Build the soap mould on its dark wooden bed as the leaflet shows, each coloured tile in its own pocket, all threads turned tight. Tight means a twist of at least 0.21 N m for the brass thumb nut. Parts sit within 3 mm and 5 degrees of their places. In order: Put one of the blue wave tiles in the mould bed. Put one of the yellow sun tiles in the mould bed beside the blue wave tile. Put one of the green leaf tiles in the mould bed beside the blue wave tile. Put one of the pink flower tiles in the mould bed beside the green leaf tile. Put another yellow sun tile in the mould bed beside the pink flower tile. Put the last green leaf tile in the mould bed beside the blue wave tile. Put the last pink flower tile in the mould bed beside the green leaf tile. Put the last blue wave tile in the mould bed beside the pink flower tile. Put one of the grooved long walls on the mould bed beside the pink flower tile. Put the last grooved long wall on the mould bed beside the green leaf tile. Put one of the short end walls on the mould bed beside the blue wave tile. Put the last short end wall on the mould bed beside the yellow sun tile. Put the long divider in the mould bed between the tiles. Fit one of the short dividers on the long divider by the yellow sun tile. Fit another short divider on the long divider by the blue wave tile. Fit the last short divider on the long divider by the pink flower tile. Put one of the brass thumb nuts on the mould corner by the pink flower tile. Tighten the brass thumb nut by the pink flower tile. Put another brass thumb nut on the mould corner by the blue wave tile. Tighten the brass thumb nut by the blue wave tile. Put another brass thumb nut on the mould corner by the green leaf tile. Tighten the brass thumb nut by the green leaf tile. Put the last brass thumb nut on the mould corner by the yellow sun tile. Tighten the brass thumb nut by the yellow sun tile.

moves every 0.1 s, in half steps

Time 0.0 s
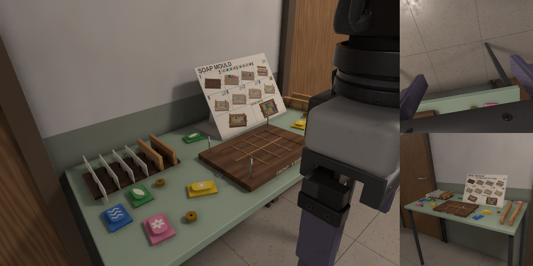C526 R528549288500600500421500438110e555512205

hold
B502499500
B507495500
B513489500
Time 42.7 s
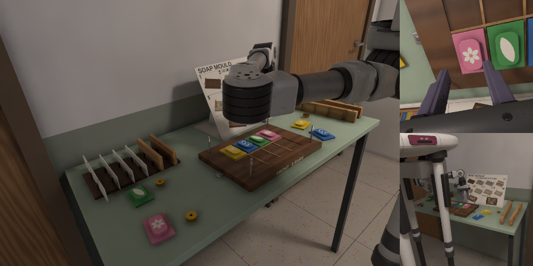C526 R554591454514599507421516440044e518539364

hold
B499500500
B491502500
B476506500
B461510500
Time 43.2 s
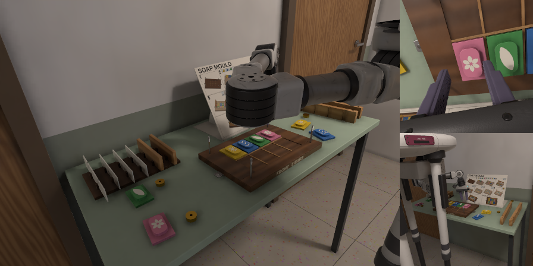C526 R557591449514599507421515440044e520539360

B452512500
B453512500
B461510500
B477506500
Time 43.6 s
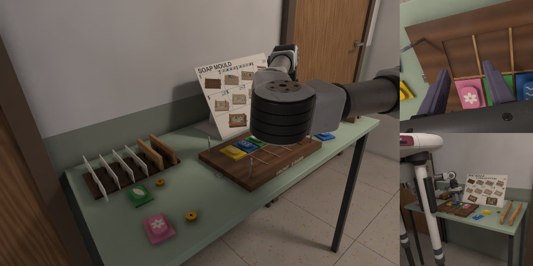C526 R565591431514599507421516440044e528539342

R499502503
hold
R499504503500502500500
hold
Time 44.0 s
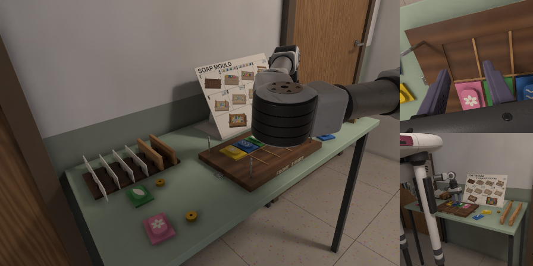C526 R565591431514599507421516441044e528539341

hold
hold
hold
R505494509498492501500
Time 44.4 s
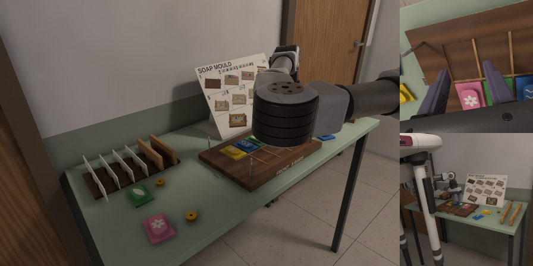C526 R565591431514599507421516441044e528539341

R512490518497482499506
R524490539495464498500
R533492557491446500500
R541496571489432501500
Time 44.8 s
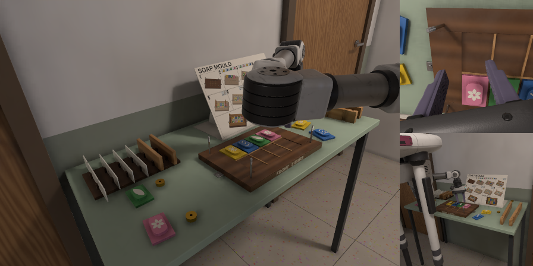C526 R570589440511599506443512419050e526535352

R547500577489424501500
R549500580489420501500
R550498582492420502500
R550498582492420502500
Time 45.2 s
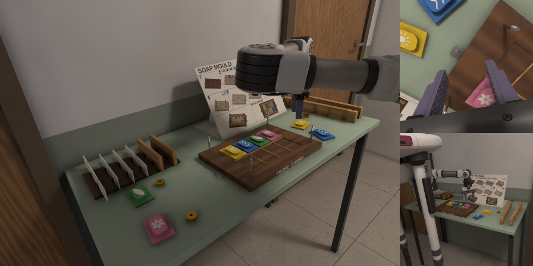C526 R580589457507600504496504400050e526528376

R549500580492420502500e523484608
R549500580495420503500e531486606
R548504579495420503500e534490600
R544520576496424505500
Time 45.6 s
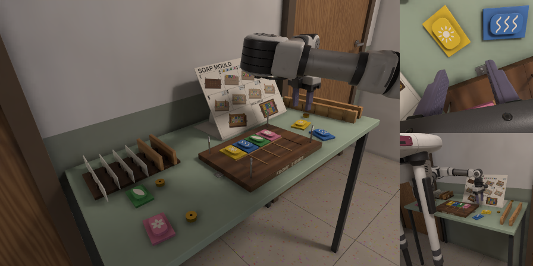C526 R590590473503600501551499414050e532525399

R539544567497432504500
R529564548499452503500
R515570528501472502500
R506558511500488500500
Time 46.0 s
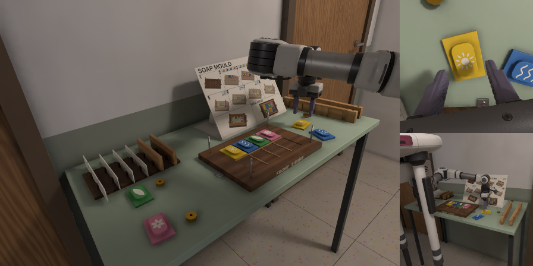C526 R596601482501600500574500433050e539528413

R502538504
R500518500
hold
hold
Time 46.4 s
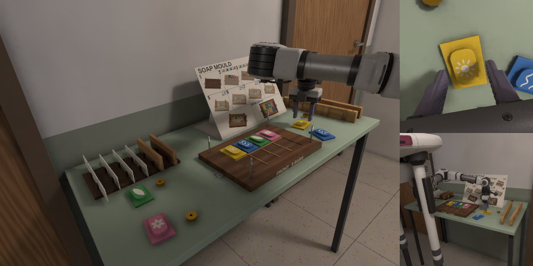C526 R596606482501600500575499434050e539531414

hold
R498512501
R496524500501500502500
R496530500
R497524499
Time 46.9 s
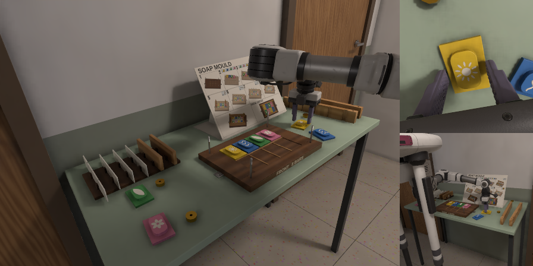C526 R595609482500600501575500434050e539533414

R500514500
hold
hold
R500502500500500500470
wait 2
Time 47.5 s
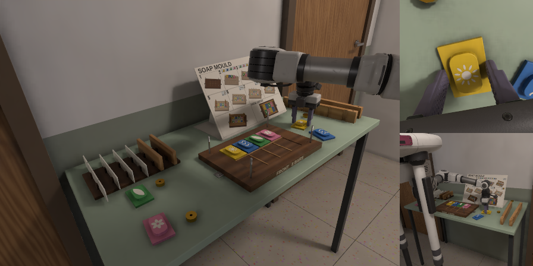C526 R595612482500600501575500434050e539534414

hold
hold
hold
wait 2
R499484498
